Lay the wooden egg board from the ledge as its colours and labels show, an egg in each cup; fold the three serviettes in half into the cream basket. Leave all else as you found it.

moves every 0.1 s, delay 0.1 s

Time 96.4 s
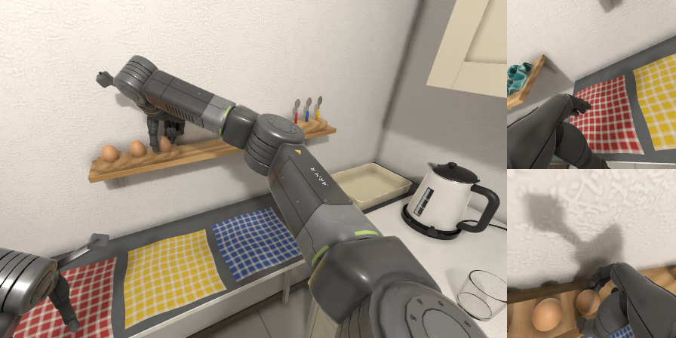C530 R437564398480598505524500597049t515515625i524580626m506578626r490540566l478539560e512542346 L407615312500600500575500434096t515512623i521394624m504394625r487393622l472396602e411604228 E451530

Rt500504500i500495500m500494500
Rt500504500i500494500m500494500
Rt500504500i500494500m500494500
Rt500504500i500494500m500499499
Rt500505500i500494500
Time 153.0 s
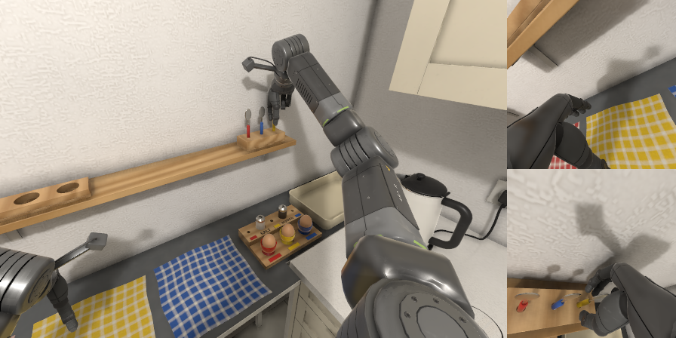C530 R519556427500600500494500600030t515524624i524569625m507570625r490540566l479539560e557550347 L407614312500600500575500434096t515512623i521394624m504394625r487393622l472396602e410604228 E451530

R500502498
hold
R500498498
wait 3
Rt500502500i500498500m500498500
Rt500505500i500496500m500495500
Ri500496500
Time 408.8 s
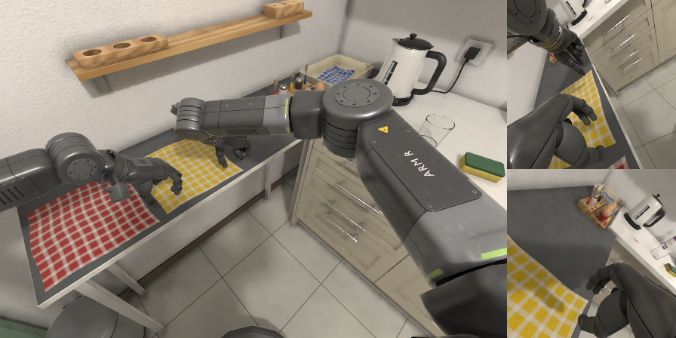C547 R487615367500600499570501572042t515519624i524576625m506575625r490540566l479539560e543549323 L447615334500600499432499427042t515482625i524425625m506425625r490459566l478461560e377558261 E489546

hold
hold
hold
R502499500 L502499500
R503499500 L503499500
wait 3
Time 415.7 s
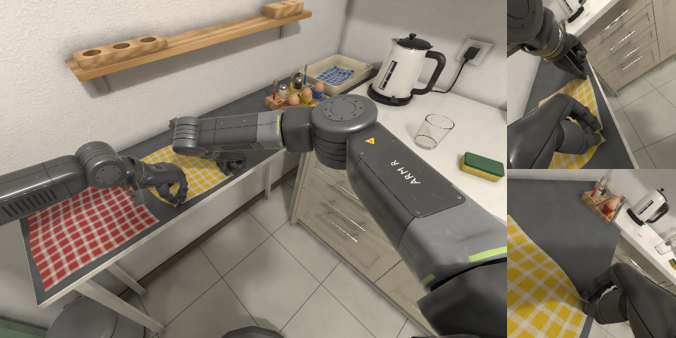C547 R484624365500600500570500571000t515538626i525553626m507553627r490540566l479539560e539555322 L451624339499600500431499428000t515461625i524446626m506448625r490459566l479461560e381563267 E489546

Rt501512496i498493498m499492497r500500499l500500499 Lt503477491i497512495m499510495
Rt502519493i497491497m499488495r500500497l500500497 Lt502476490i497512495r500500497l501500497
Rt503525490i496489495m498486493 Lr500500497l501500497
R499503497m498487493r500500497l501500497
Rr500500497 Lr500500497l500500498
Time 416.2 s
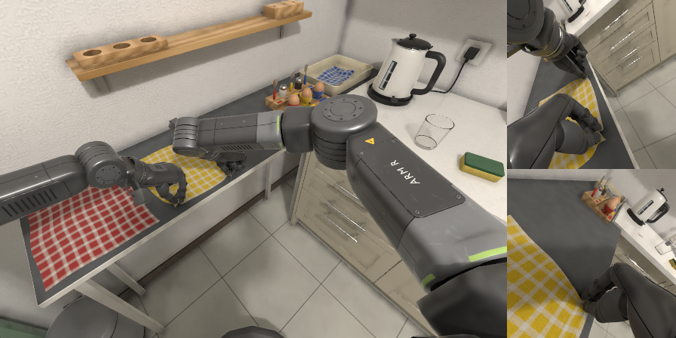C547 R484624364499600500570500571000t515541625i523552626m503549625r490540563l479539556e539555322 L451624339499600500431499428000t515460625i524448626m506449625r490460561l479461555e381563267 E489546

Rr500500497l501501498 Ll500500498
Rt502521491r500500497l500501498 Lr500499497l500499498
Rr500500497l500500498 Ll500499498
Rl500500498 Lr500499498
R500499499500499499500r500501498l500501498 L499500499500499500500r500499498l500499499
R499495500500498499500r500501498 L499496499500498500500
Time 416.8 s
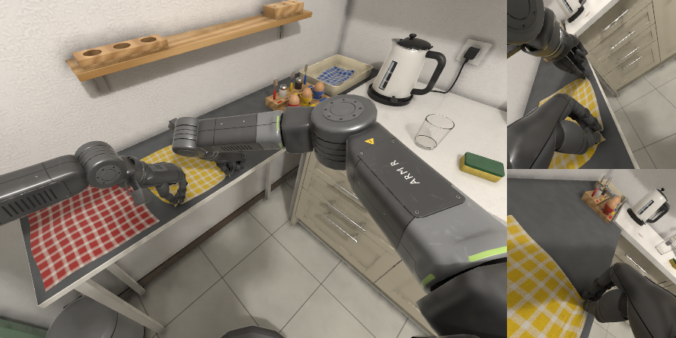C547 R484624364499600500570500571000t515542624i523552626m506550626r490540559l479540553e539555322 L451624339499600499431499428000t515460625i524448626m506449625r490459557l479460552e381563267 E489546

R499489501501497499500l500501499 L499490500501497500500r499499499l500499499
R499483502502496499500r499501499l500501499 L500484501502497499500t502478491r499498499
R500479502502494499500 L500479502502496499500
R499476503502493498500r500501499 L500476503502495499500r500499500
R499475504502493498500r500502499 L500474504503494499500
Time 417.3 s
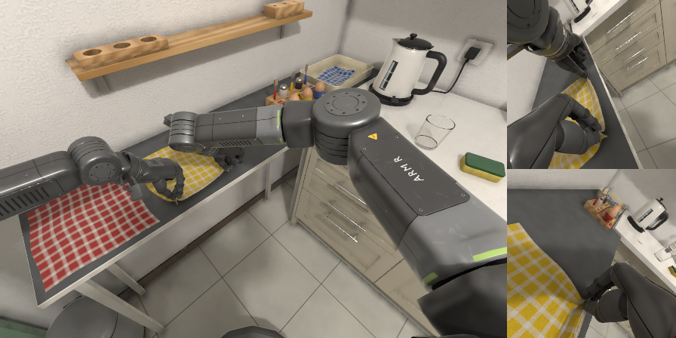C547 R484618365501600502565498576000t515542625i523552626m507550626r490541557l478542551e540552322 L451619339500600501435501424000t515460625i524448626m506449625r490457556l478459551e380561265 E489546

R499474505502493498500e501483500 L501474504503494498500
R500475505502492499500e505481500 L501475504503494498500
R501474504502491499500 L502475503503494498500
R502474505503491499500 L503475504504494498500
R503475505503491500500 L504475504504494497500
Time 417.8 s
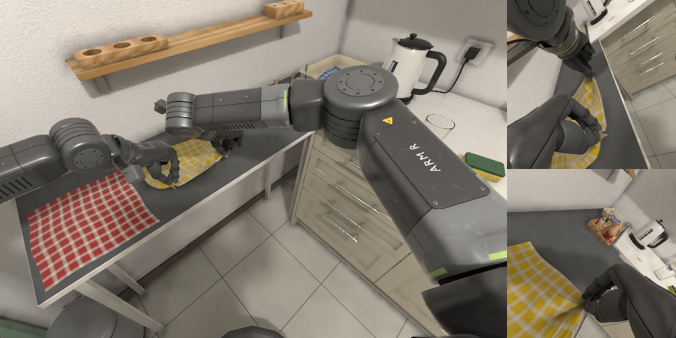C547 R483605368504600506553493585000t515541625i523552626m507550626r490543556l478542551e543542322 L451605342504600507444508418000t515460625i524448626m506449625r490457556l478459551e379556264 E489546

R503476506503491500500 L504475505505494497500e499490500
R504476506503491501500 L504476505505494497500e500490501
R505475506504491502500 L505475505505494497500e501493502
R506474507505490502500 L506475505505494497500
R507476507505490502500 L507476506506494497500
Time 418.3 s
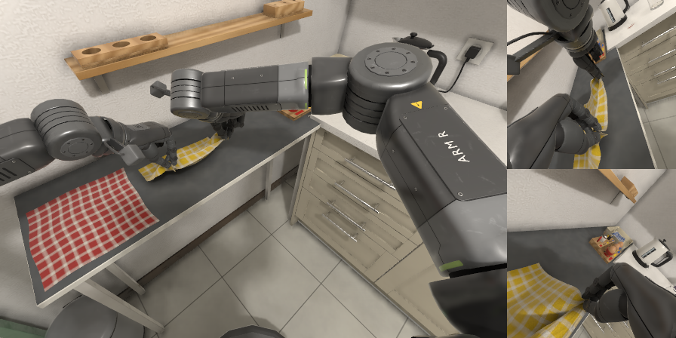C547 R484593371502599512541488591000t515541625i523552626m507550626r490543556l478542551e549536322 L452594345507599515453517414000t515460625i524448626m506449625r490457556l478459551e379552264 E489546

R508476508504490503500 L508476507506494497500
R508479507504490503500e520488498 L508479506506494497500
R507481507504491503500 L507481505505495497500
R506484505503493502500 L506484504504496497500
R506487504502494502500 L505487504504496498500
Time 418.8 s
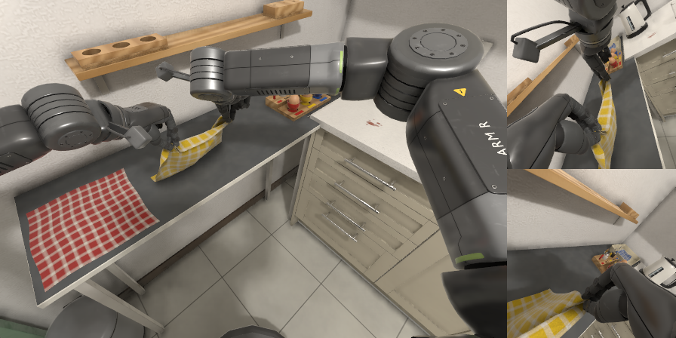C547 R487582376495598520524482595000t515541625i523552626m507550626r490543556l478542551e561531321 L455582349511596526464528411000t515460625i524448626m506449625r490457556l478459551e380551266 E489546

R505489503502495502500 L504489503503497499500
R504492502502496501500 L504492501502498499500
hold
hold
hold
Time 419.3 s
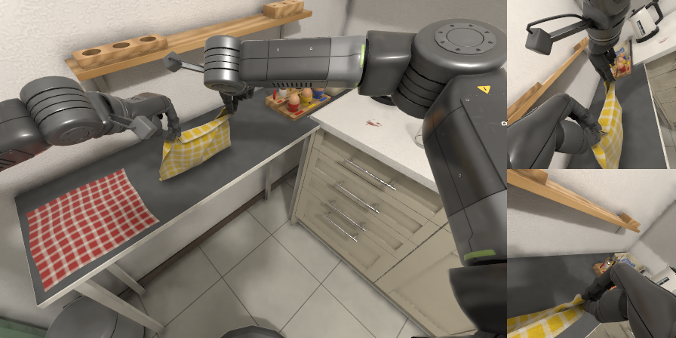C547 R488578378492597522518480596000t515541625i523552626m507550626r490543556l478542551e564530321 L457579351512595530468532411000t515460625i524448626m506449625r490457556l478459551e380551267 E489546

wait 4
R500500499
hold
L500499499
hold
hold
hold
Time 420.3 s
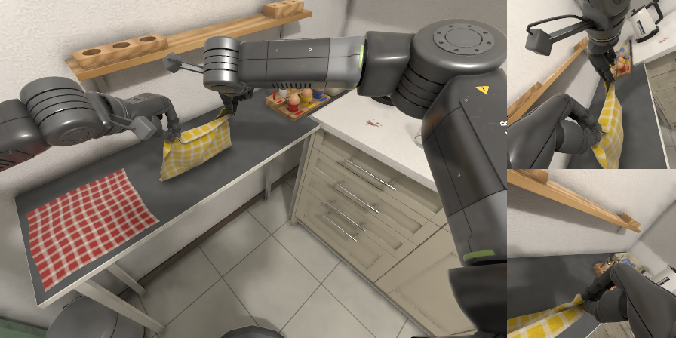C547 R488579378492597522518480596000t515541625i523552626m507550626r490543556l478542551e564530321 L457579351512595530468532411000t515460625i524448626m506449625r490457556l478459551e380551267 E489546

R503495500502499500500 L503496500502499500500
R505491501504497499500 L506492501503497500500
R508487502506495498500 L509487501504496499500
R511484503508493498500 L511483502505495499500
R514480504510491497500 L514479504507493499500
R516478505511490497500 L518477505508492499500
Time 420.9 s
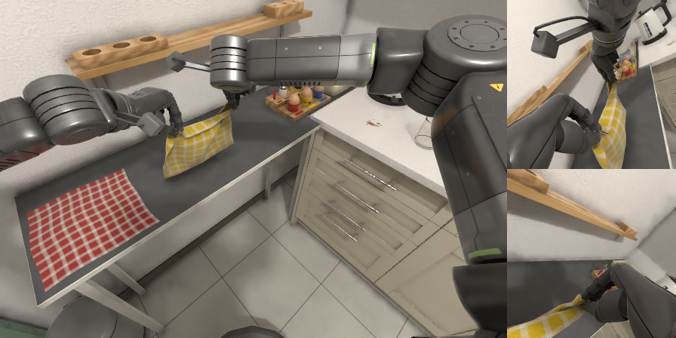C547 R491573379492595530510471595000t515541625i523552626m507550626r490543556l478542551e570528320 L460574352511592536474538411000t515460625i524448626m506449625r490457556l478459551e383550270 E489546

R518477507512490497500 L520477506508492499500
R519478507512490498500e527494491 L520478506508493499500
R519479507511491498500 L520478506508493499500
R519479507511491499500 L521479506507493499500e521492520
R520481507510492499500 L521480506507493500500e523490520
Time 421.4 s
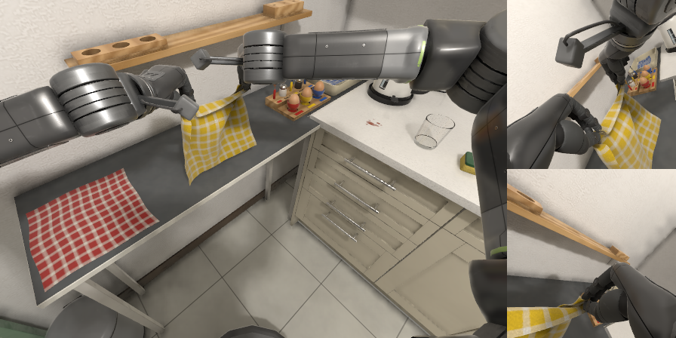C547 R499562384490588547492452587000t514541625i523551626m507550626r490543556l478542551e584525315 L469562356507586550486551415000t515460625i524449626m506449625r490457556l478459551e392548280 E489546

R521482508510492499500 L522482506507493500500e525491520
R522482509510493500500 L523482506507494499500e526491519
R522483508509494501500 L523483507506495499500e526494518
R522484508508495501500 L523484507505495500500e527492517
R522485509508496501500 L523485507505495500500
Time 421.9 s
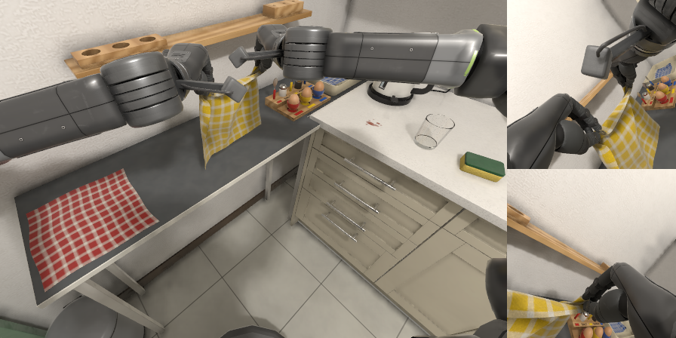C547 R510553389484579559482439577000t514541625i523551626m507550626r490543556l478542551e596527310 L480554360502580559496559420000t515460625i524449626m506449625r490457556l478459551e404544289 E489546

R523487509507496502500 L524486507505496500500
R523488509507496502500 L525488507504496500500
R525488510507496503500 L527488508504496499500
R525488510506496503500 L527488508504496499500
R527489510506496504500e518507487 L528488508505496500500e533491511
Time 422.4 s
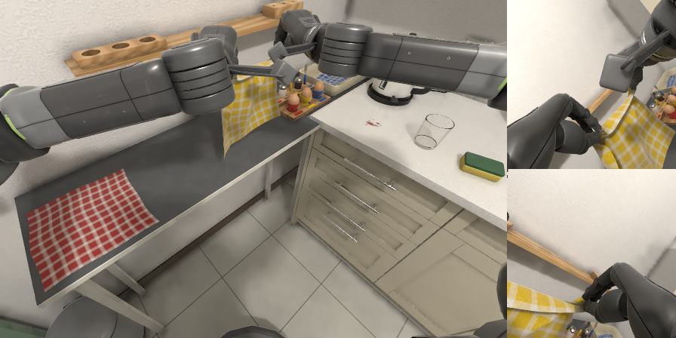C547 R522547395477570567479429567000t514541625i523551626m507550626r490543556l478542551e607532304 L493547365498576565502565424000t515460625i524449626m506449625r490457556l478459551e420541297 E489546

R527489509506496504500e516507488 L529488507504497500500
R529490510506497504500 L530489507504497500500
R529490510505497504500 L530490508503497500500
R526492510504497504500 L528493507503498500500e532489503
R524493509503497504500 L525493506502498500500e530482500
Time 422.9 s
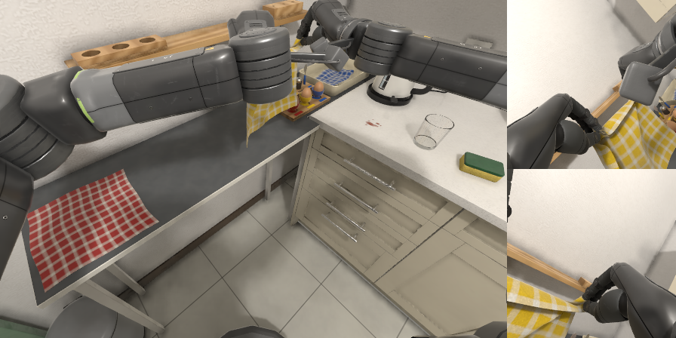C547 R536543401468562571480422559000t514541625i523551626m507550626r490543556l478542551e614537298 L508543370494572569506569428000t515460625i524449626m506449625r490457556l478459551e436536300 E489546

R519495507503497504500 L521494505502499500500e526480498
R516494505503498503500 L517494504502499499500e522482497
R511497503502499502500 L512496502e517489498
R508496502501499502500 L508497501
R504498501 L504498500500500500500
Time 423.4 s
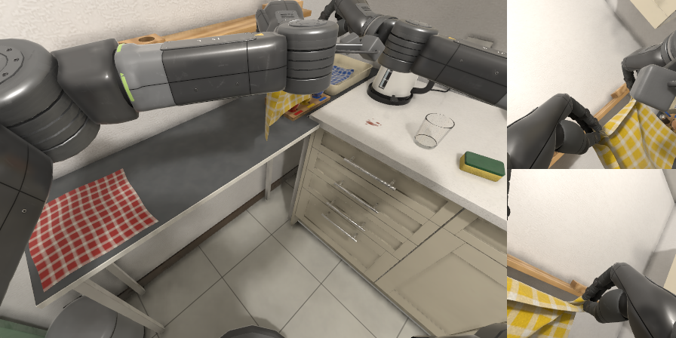C547 R544540404462557573483419555000t514541625i523551626m507550626r490543556l478542551e616540296 L517540373493570571508571430000t515460625i524449626m506449625r490457556l478459551e446529299 E489546

hold
hold
hold
hold
hold
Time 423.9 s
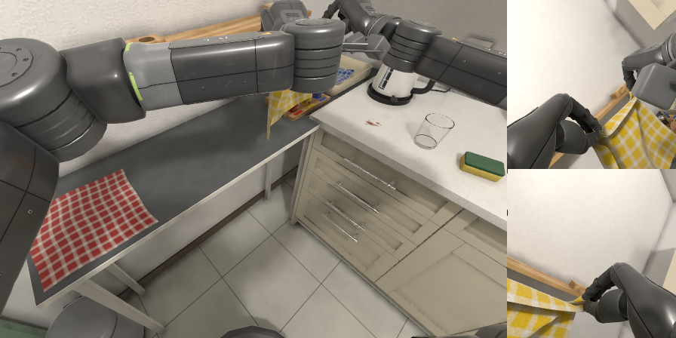C547 R545540405461557572483418555000t514541625i523551626m507550626r490543556l478542551e617540296 L518540373493570571508571430000t515460625i524449626m506449625r490457556l478459551e446529299 E489546

R498498498 L498499498
R497498498 L497498498
hold
R498498498
hold
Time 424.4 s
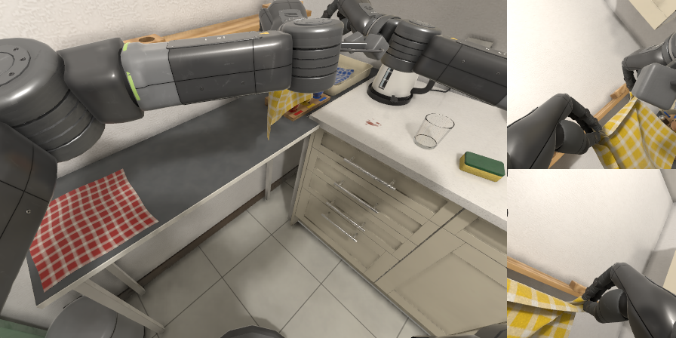C547 R545540405461557572483418555000t514541625i523551626m507550626r490543556l478542551e616540296 L518540373493570571508571430000t515460625i524449626m506449625r490457556l478459551e446529299 E489546

hold
hold
hold
hold
hold
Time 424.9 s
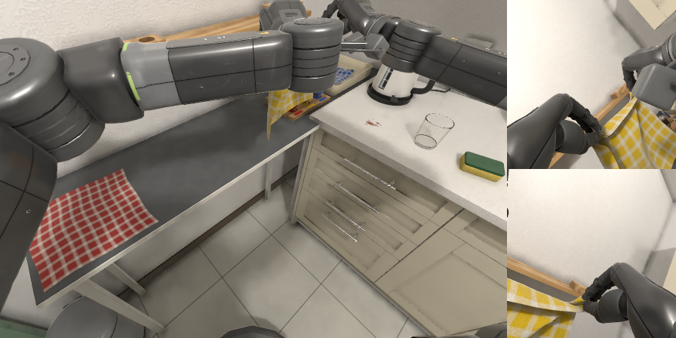C547 R545540404461557572483418555000t514541625i523551626m507550626r490543556l478542551e616540296 L518540373493570571508571430000t515460625i524449626m506449625r490457556l478459551e446529299 E489546

hold
hold
hold
B503498499
B510495498
L499500500 B518490497
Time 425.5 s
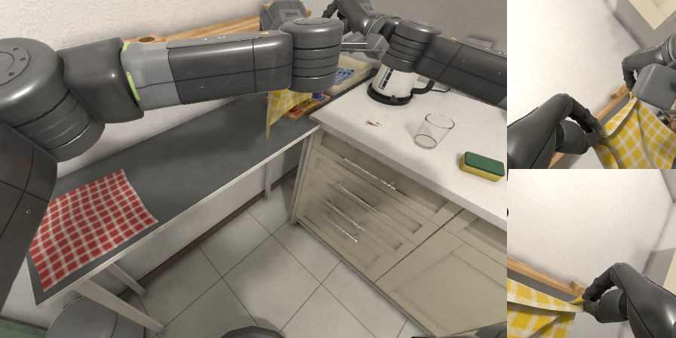C547 R545540405461557572483418555000t514541625i523551626m507550626r490543556l478542551e617540297 L518540373493570571508571430000t515460625i524449626m506449625r490457556l478459551e447529301 E489546

B525486495
B532482493
B539478492
B544475491
B548473490
